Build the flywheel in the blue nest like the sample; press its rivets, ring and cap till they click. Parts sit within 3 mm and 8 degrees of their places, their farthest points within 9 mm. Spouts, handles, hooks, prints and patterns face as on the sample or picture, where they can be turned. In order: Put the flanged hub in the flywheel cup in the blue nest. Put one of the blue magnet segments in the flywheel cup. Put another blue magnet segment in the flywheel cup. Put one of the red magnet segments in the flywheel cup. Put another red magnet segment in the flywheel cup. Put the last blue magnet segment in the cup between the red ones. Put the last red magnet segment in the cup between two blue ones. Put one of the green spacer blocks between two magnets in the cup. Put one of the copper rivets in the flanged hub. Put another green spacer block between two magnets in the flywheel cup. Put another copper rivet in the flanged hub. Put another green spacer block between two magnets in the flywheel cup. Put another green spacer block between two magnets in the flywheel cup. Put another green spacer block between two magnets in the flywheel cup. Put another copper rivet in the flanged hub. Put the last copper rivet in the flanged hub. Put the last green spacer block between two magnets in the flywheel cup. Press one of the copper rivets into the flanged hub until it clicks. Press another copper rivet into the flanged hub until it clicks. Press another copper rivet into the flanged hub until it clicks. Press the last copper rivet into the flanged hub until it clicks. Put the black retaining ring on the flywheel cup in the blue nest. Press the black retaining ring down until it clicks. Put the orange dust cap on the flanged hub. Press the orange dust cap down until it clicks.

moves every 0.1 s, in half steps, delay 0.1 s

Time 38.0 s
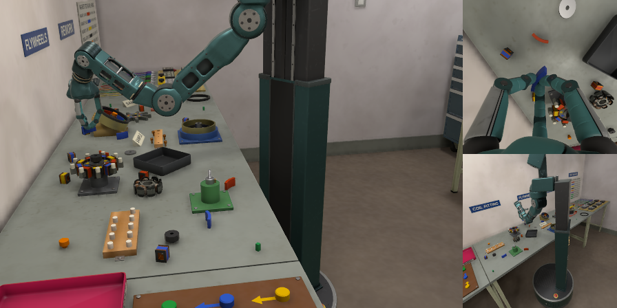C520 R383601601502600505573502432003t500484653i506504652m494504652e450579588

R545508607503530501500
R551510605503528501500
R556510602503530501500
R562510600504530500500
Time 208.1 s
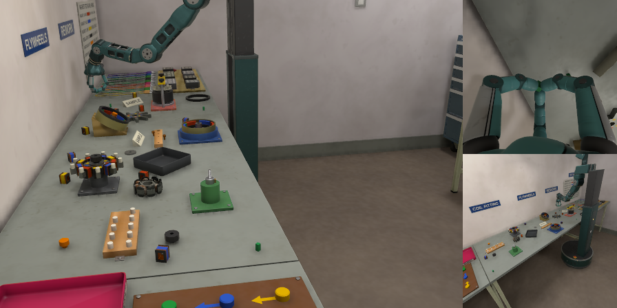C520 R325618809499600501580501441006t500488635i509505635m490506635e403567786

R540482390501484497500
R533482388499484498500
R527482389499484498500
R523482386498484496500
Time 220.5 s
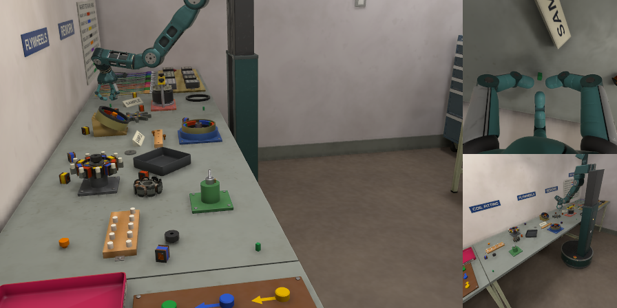C520 R342628804500600500491500400022t500480637i517510636m483510637e406571779

R500526500500516500500
R500528500
R500524500
R500516500
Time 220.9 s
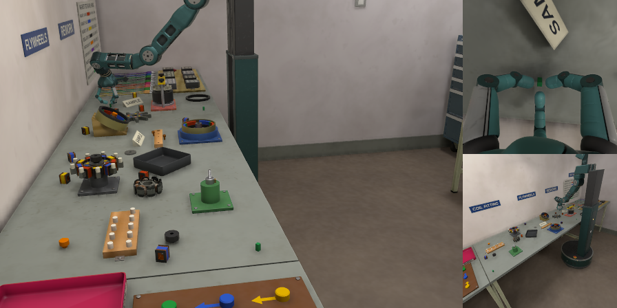C520 R342633804500600500479500402022t500480637i517510636m483510637e403568779

R500508500
hold
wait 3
Rt500505500i496498500m505497500
hold
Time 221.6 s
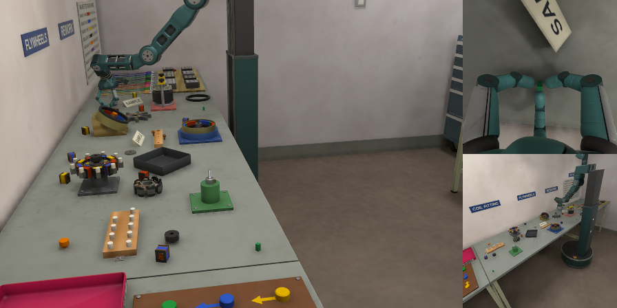C520 R342635804500600500479500402022t500480637i517510636m483510637e403568779

Rt500505500i496497500m505497500
Rt500504500i496497500m505497500
Rt500504500i496498500
Rt500502498i496498497m504497497
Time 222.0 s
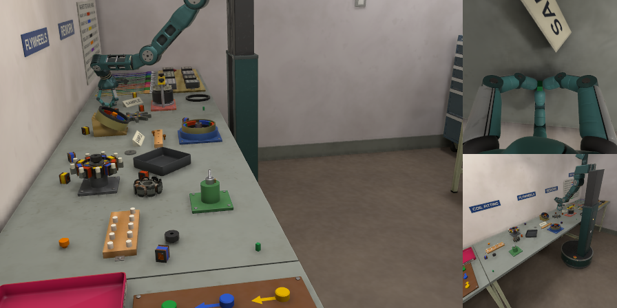C520 R342635804500600500479500402010t500487637i512507637m489506637e403568779

Rt500505495i492495493m509495492
Rt500509493i487493489m513493488
Rt500508494i488493491m512493490
hold
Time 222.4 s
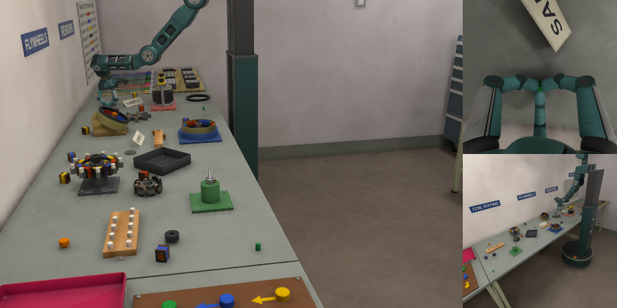C520 R342635804500600500479500402006t500488635i510506635m491505635e403568779

hold
R501476497
R502450495502496499500
R508422488503484497500
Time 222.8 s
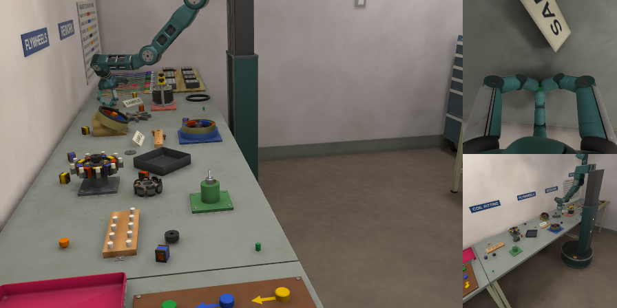C520 R342634804500600500479500402006t500488635i510506635m491505635e403569779

R514404481504474494500
R516390476504468494500
R518388475506468493500
R518390475506468493500
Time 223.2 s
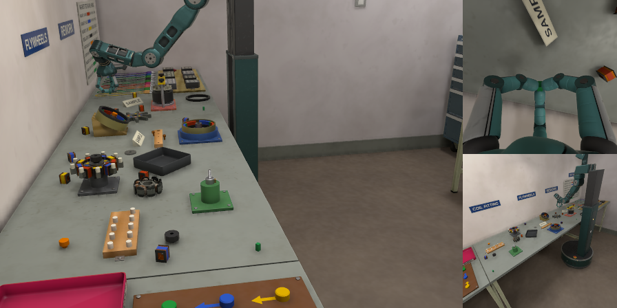C520 R344615801502600503494503400006t500488635i510506635m491505635e406571777

R516394476505468491500
R514414481503474492500
R510440487502482495500
R504470494
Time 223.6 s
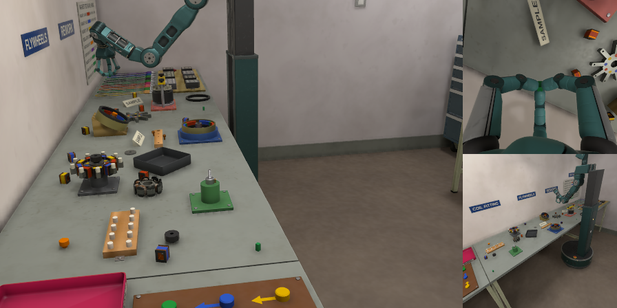C520 R348594796506600508516507402006t500488635i510506635m491505635e405570773

R501490497
hold
hold
B498500502
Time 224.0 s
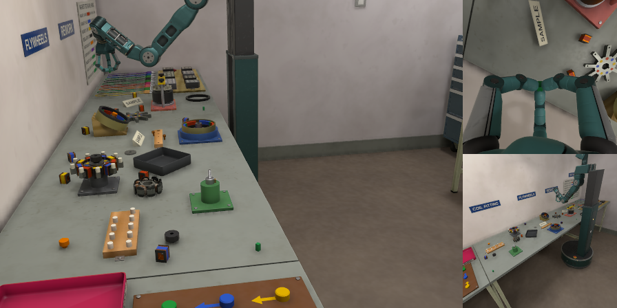C520 R348590795506599508520507402006t500488635i510506635m491505635e404569773

B492500507
B483500516
B473499525
R506496500 B464499533
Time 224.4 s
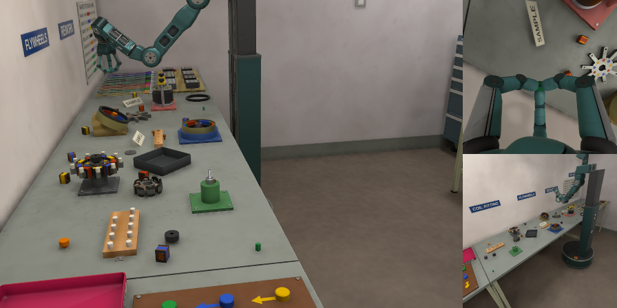C520 R351590793507599509522507403006t500488635i510506635m491505635e407569772

R506496498 B455498539
B448498545
B442497552
B436497556
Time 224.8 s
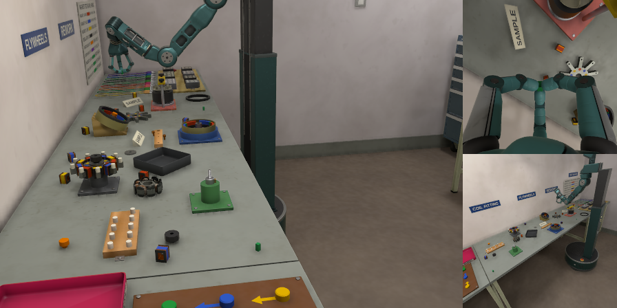C520 R369590781505599509534507406006t500488635i510506635m491505635e425569768

R503498501500498500500 B432496560
B429496563
B428496565
B427496564
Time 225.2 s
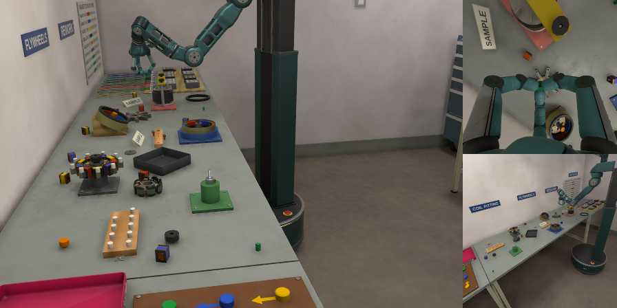C520 R398590769503599510551507414006t500488635i510506635m491505635e454569766

R498502501 B427496564
B429496563
B433496560
B438496556
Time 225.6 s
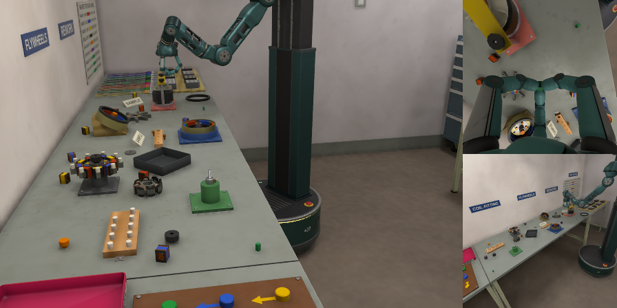C520 R430590762501599511566507425006t500488635i510506635m491505635e485569769

B443497550
R496502500 B449497543
B456498537
B465498530
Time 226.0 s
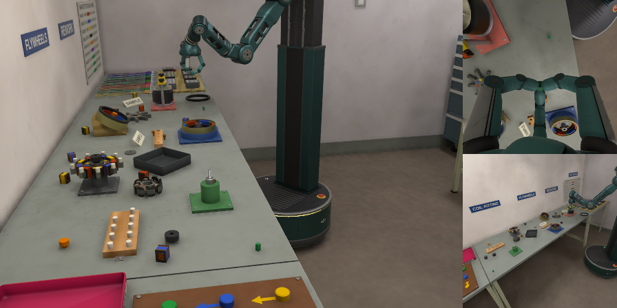C520 R454590761500599511576507435006t500488635i510506635m491505635e510569776

R497502499i488492490m511493491 B474499522
B483499514
R495504498 B493499506
R496502500 B505499507
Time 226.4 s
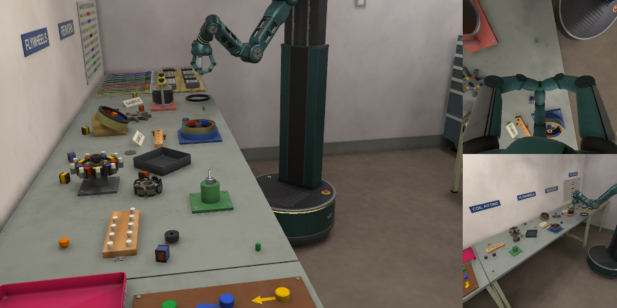C520 R465590762499599511579507440006t500488635i510506635m491505635e521569781

B519500516
B534500531
R498504490 B546501544
B556502551
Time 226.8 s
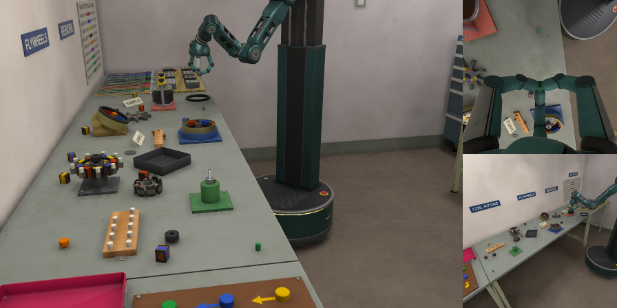C520 R462589751499599510582507443006t500488635i510506635m491505635e518569775

B562503556
B564503556
B562503554
B556503549
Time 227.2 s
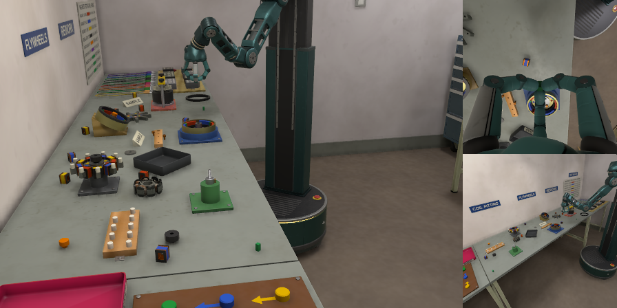C520 R461590713498599511589507456006t500488635i510506635m491505635e513569747

B547503542
B535502531
B521501517
R499496509
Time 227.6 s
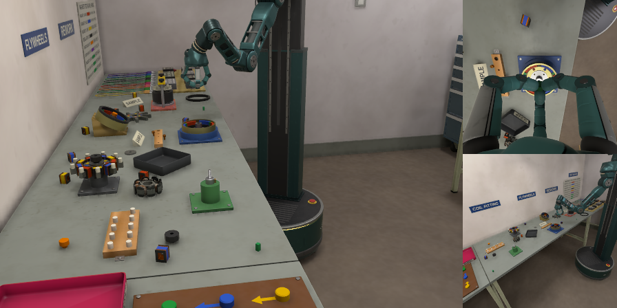C520 R464590686496599511594507466006t500488635i510506635m491505635e513569723

hold
hold
hold
hold
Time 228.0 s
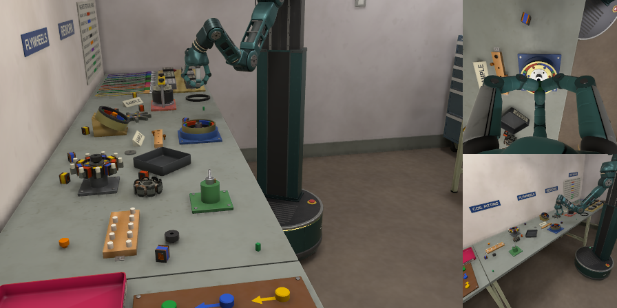C520 R464589687496599510594507466006t500488635i510506635m491505635e512569721

R500502496500502500500
hold
hold
R501518502
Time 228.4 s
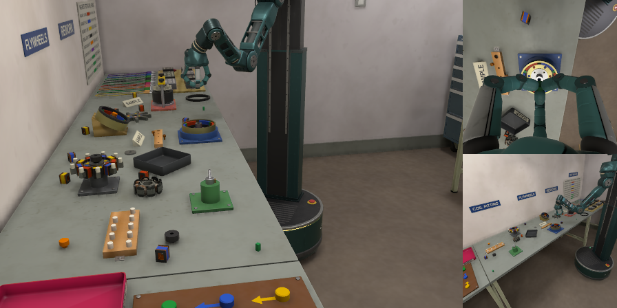C520 R464590686496599510593507465006t500488635i510506635m491505635e512569721

R499540498
R497566497
R496582495499500498500
R497592499t500507495i488492489
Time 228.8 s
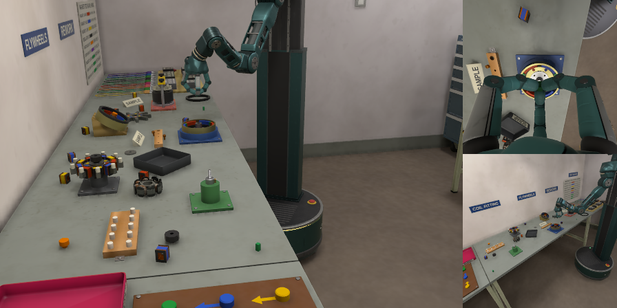C520 R463600686497599510593507465006t500488635i510506635m491505635e514571723

R497588499499500498500i488492489
R497572499i488492489
R497550499i488492490
R499526498i488492490
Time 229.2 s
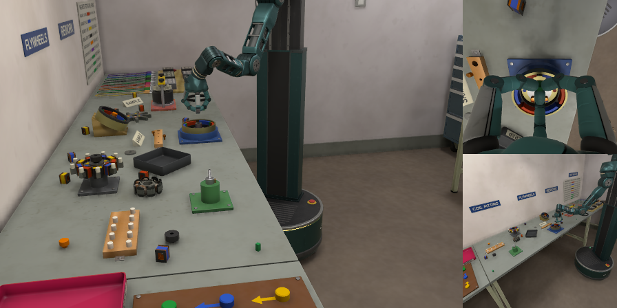C520 R463616685498599510593505465006t500488635i510506635m491505635e515574727

Ri488492490
R500498500500500500500i488492490
Ri488492490
Ri488492490
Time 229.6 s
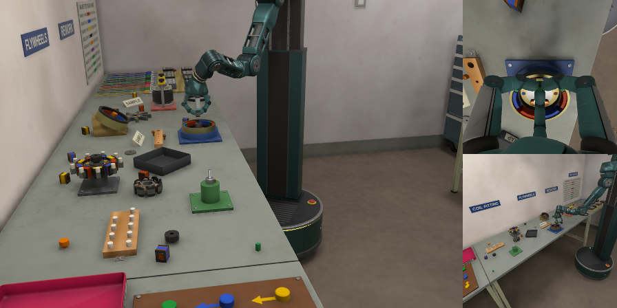C520 R463618685498599510593505465006t500488635i510506635m491505635e516575728

Ri488492490
Ri488492490
Ri488492490
R500502500i488492490
R499512498499498498500i488492490
R501522497499494498500i488492490
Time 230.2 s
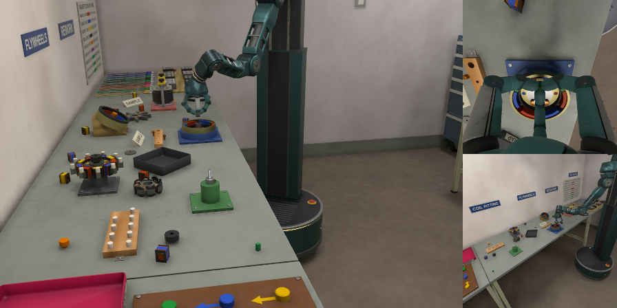C520 R463618685498599510593505465006t500488635i510506635m491505635e516575728

R502522499i488491490
R503516501i488492490
R501510502i488492490
R499508503i489491490m510493492
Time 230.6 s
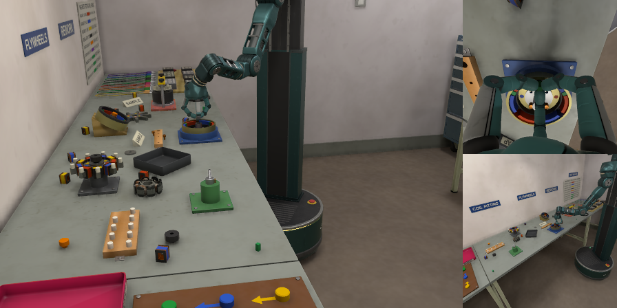C520 R463622685499600510594505467006t500488635i510506635m491505635e516576728

R499506503i489491490
R499506503i489491490
Ri489491490
Ri489491490
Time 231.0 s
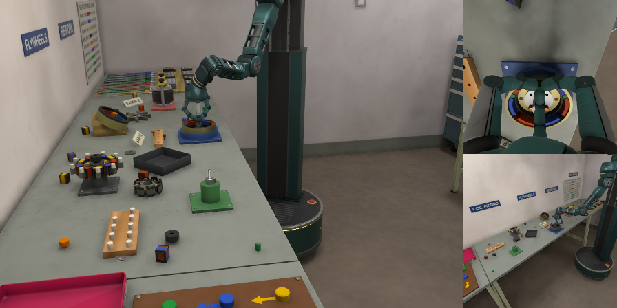C520 R463623686499600510594505467006t500488635i510506635m491505635e516576729

Ri489491490
Ri489491490
Rt500506496i491493492m508495494
Rt500502499i497498498m503498498
Rt500499500i501500500m499500500
Rt500498500m499501500
Rt500498500i502501500m498501500
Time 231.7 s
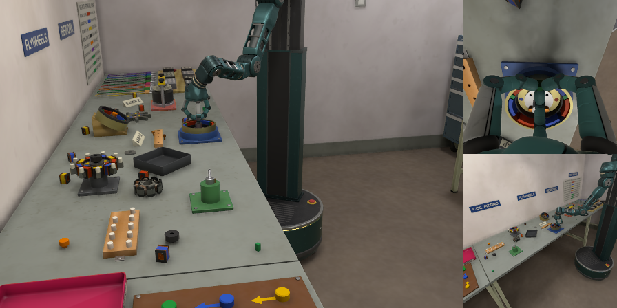C520 R463624686499600510594505467007t500488635i511506635m491505636e516576729

R500500500t500498500i502501500m498501500
Rt500494500i505503500m494504500
Rt500493500i505503500
Rt500496501i504502501
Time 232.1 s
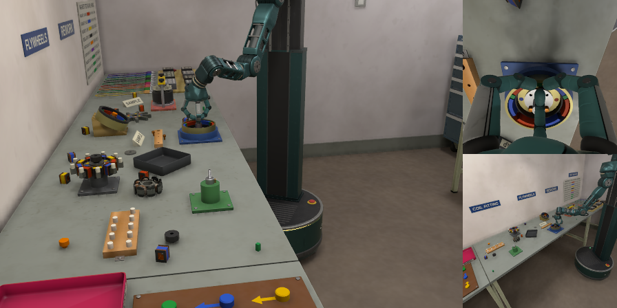C520 R463624686499600510594505467014t500484635i513508635m488507636e516576729

Rm496503502
R499500498m496502502
R499496498m496503502
R499494498
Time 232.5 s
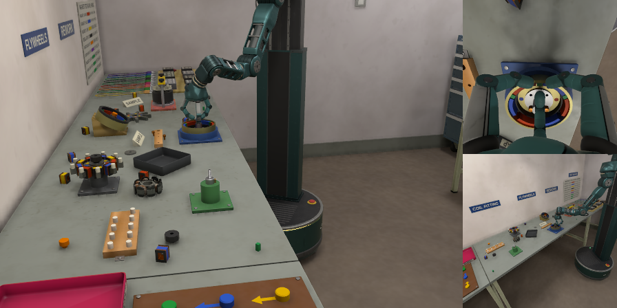C520 R463623686499600510594504467022t500480636i517510636m484509636e516576729

R500494500m496502501
Rm500500501
Rm501499500
hold
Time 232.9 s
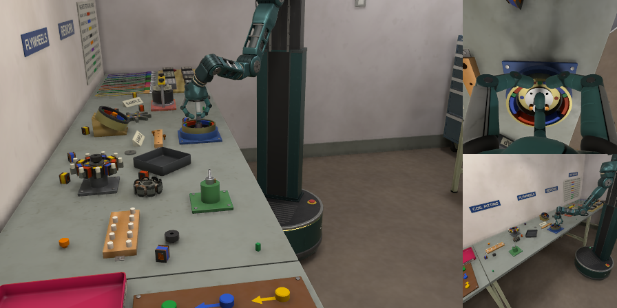C520 R463622686499600510594505467024t500480636i517510636m481511637e516576729

R498498501
R492482506
R480466515
R455462537497498499500
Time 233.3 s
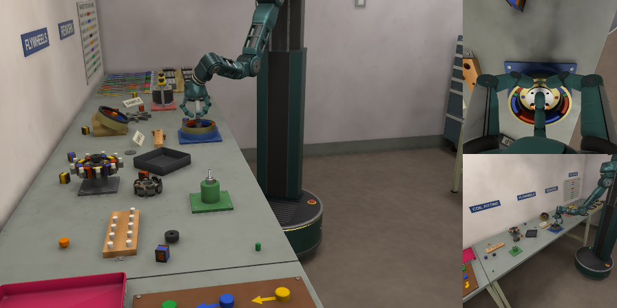C520 R462620686499600510594505467024t500480636i517510636m482510637e516576729

R430470556496494500500
R416476568496494500500
R414480569496494500500
R415480566495494498500
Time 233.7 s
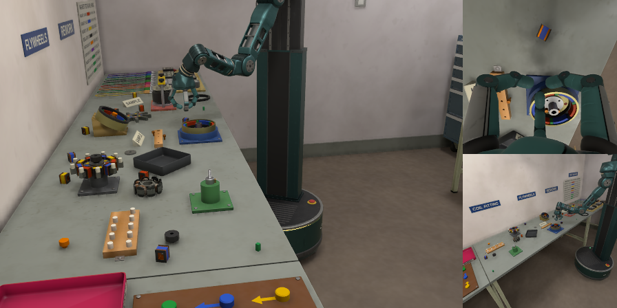C520 R448614698499600507595503470024t500480636i517510636m482510637e510576733

R415480566496494500500
R413478567496496500500
R416480568496496500500
R416480568496494500500
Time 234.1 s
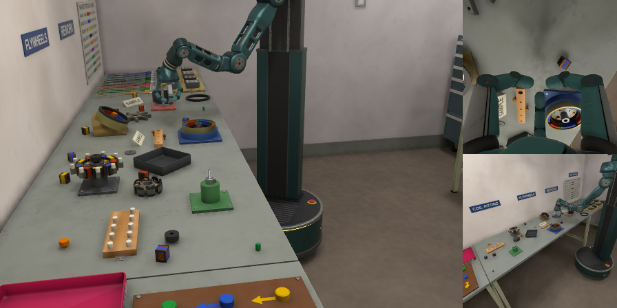C520 R430610712500600503596501474024t500480636i517510636m482510637e500573739

R419480565496494500500
R433482552496496502500
R455488537498498501500
R477494518
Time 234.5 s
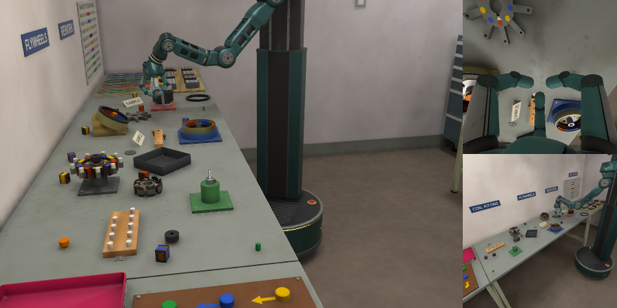C520 R415606724500600501597500477024t500480636i517510636m482510637e490568745

hold
hold
hold
hold
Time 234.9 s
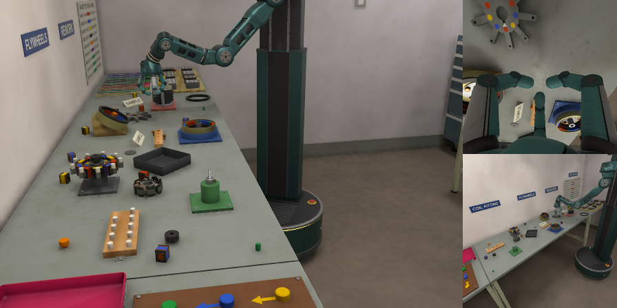C520 R413606725500600501597500477024t500480636i517510636m482510637e488567746

B500500500
B503500502
B509500506
B516500509
R500502496500500500500 B522500510
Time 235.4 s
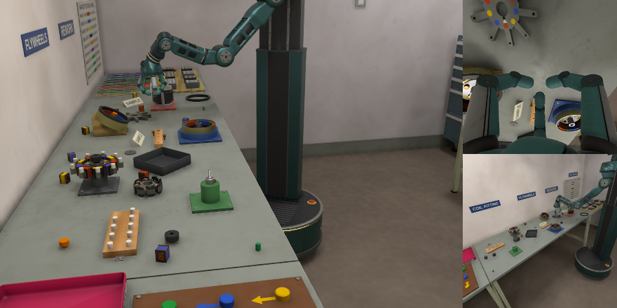C520 R413605722500600500598500479024t500480636i517510636m482510637e488567744

B528500512
R499502498 B535500516
B541500519
B546500523
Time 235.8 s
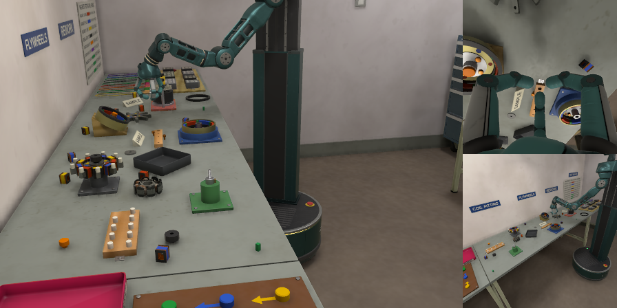C520 R414606704500600500599500485024t500480636i517510636m482510637e487567730

R500500496 B551500528
B556500532
B561501537
B564501541
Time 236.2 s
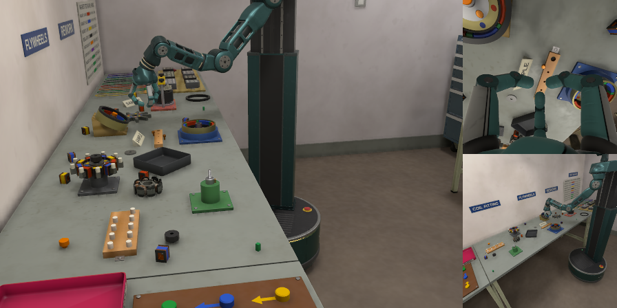C520 R415606672500600500600500493024t500480636i517510636m482510637e486567705

B568501544
R501500497 B571502546
B573502550
B574503552
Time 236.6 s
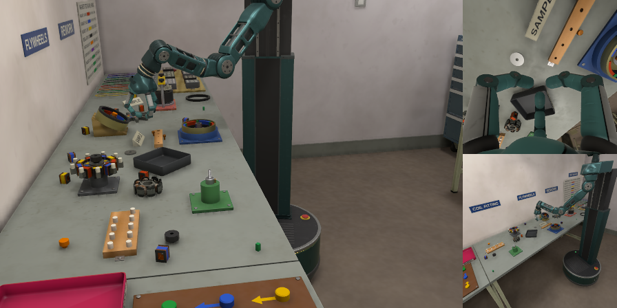C520 R422606629500600500600500506024t500480636i517510636m482510637e489567670

R502500499 B575503552
B576503553
B577503551
B576503552
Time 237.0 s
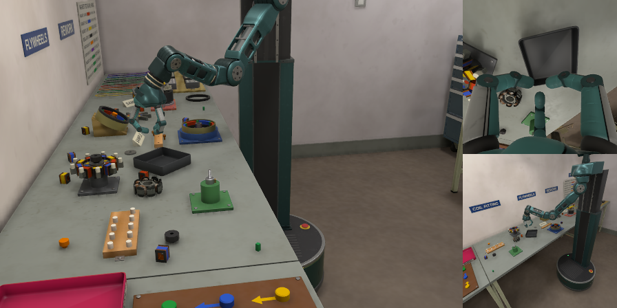C520 R438606582500600500598500520024t500480636i517510636m482510637e497567633

B575503551
B573503550
B571503548
B569503546
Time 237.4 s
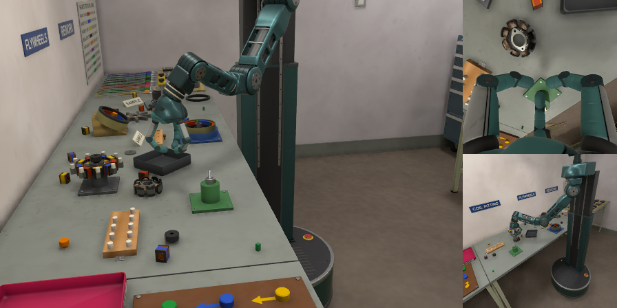C520 R460606538500600500594500534024t500480636i517510636m482510637e511567597

B565503543
B561503541
B556502538
B552502533
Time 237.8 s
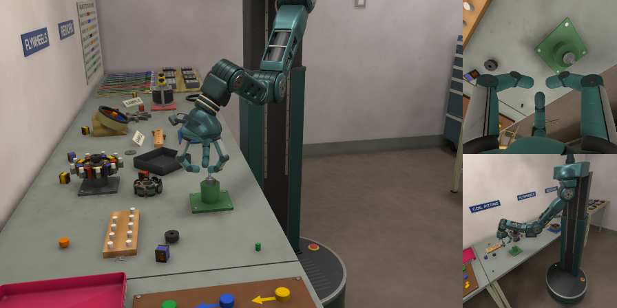C520 R485606502500600501589500546024t500480636i517510636m482510637e528567567

B547502530
R499498503 B541502527
B535501523
B529501518
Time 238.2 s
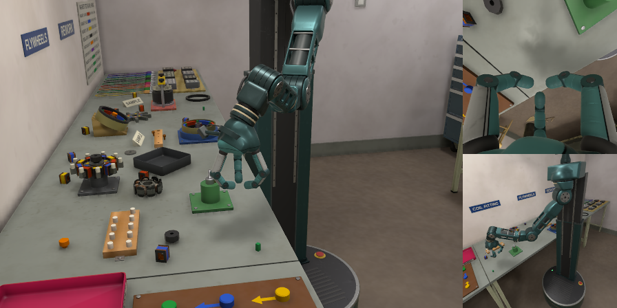C520 R506606478500600501584500555024t500480636i517510636m482510637e542567547

R495498504 B523501514
R497498503 B517501511
B510501506
hold
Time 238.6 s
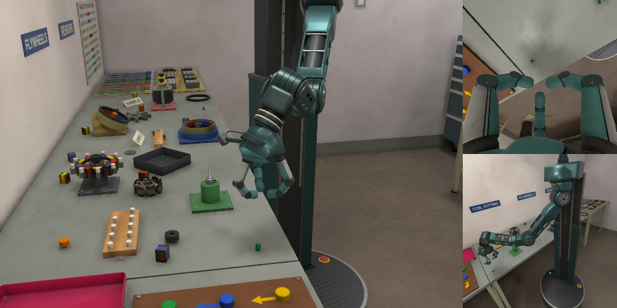C520 R516606467500600501581500558024t500480636i517510636m482510637e550567538

hold
hold
hold
hold
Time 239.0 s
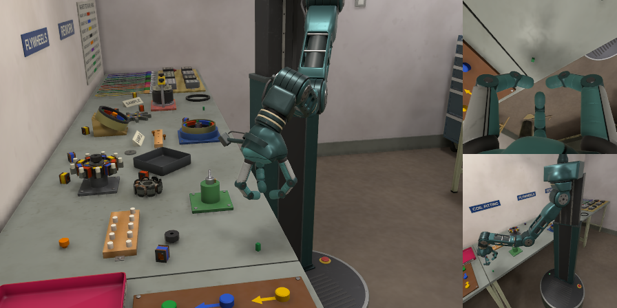C520 R516606467500600500581500558024t500480636i517510636m482510637e551567537

hold
hold
hold
R497518497500494500500 B500500500
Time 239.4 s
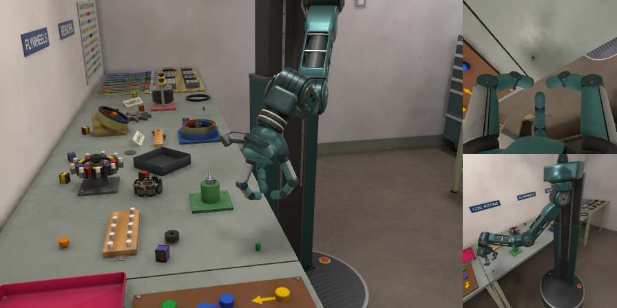C520 R517606466500600500581500559024t500480636i517510636m482510637e551567537

R492542492500488500500
R486572488500482500500
R485584485498480501500
R486576488498482501500
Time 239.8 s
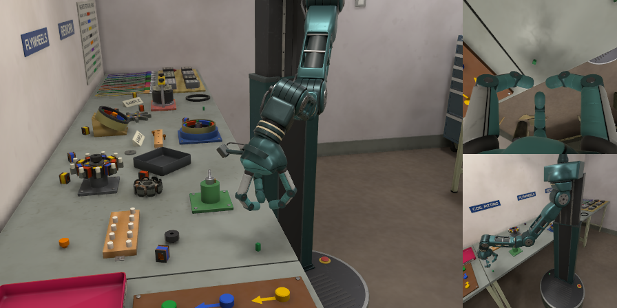C520 R516613465500600500576500564024t500480636i517510636m482510637e550567537

R490554491497486499500
R494528496
hold
R500500500
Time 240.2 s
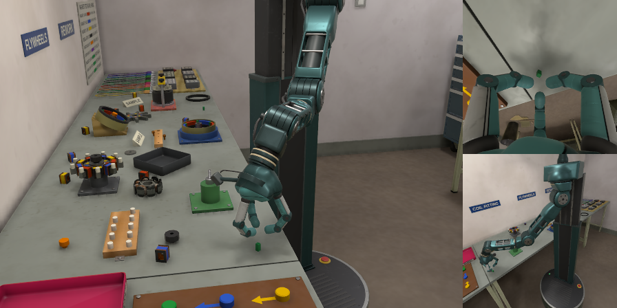C520 R513625463500600500570500572024t500480636i517510636m482510637e548567538

hold
hold
R500518500501490502500
R500536500503482501500
R500542500503484501500
